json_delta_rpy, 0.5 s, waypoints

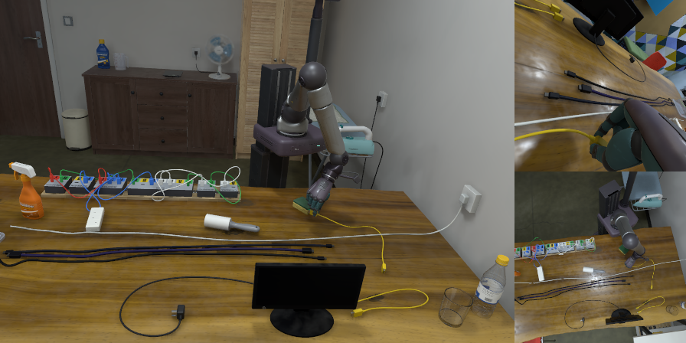R 409 -90 839, -14 -7 -99, 46 -89 -1, 0, tips 15 36 124, 16 57 126, 7 46 63, -10 43 56, -22 42 50. Base. Camera 1424 -1006 1647, -77 47 -43, 49 87 7

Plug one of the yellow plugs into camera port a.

{"arm": {"position": {"x": -24.5, "y": -11.7, "z": -67.8}, "rotation": {"roll": -0.1, "pitch": 0.0, "yaw": -0.5}, "thumb": {"thumb_x": 2.1, "thumb_y": 16.8, "thumb_z": -6.5}, "index": {"index_x": 3.0, "index_y": -18.2, "index_z": -7.2}, "middle": {"middle_x": 0.0, "middle_y": -0.5, "middle_z": 0.1}, "ring": {"ring_x": -0.1, "ring_y": 0.2, "ring_z": -0.1}, "little": {"little_x": 0.5, "little_y": -0.4, "little_z": 0.3}}, "base": {"forward": -0.2, "left": 0.0, "turn_left": 0.0}}
